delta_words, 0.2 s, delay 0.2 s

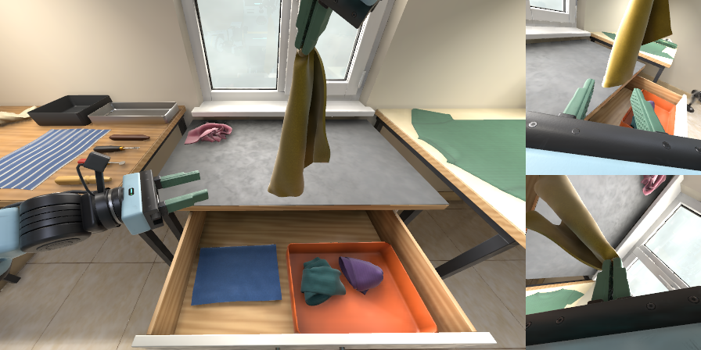R 60 27 301, 0 71 70, -77 -45 45, 2. L -134 262 249, 86 12 49, 49 -1 -87, 53. Base. Head 0 43. Camera 611, 0 68 73, 100 0 0

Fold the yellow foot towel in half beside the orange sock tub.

R right 2 up 6 away 10 tipaway 6 ccw 6 tipright 8 close 2 L right 9 up 10 away 2 tipaway 0 B500500500
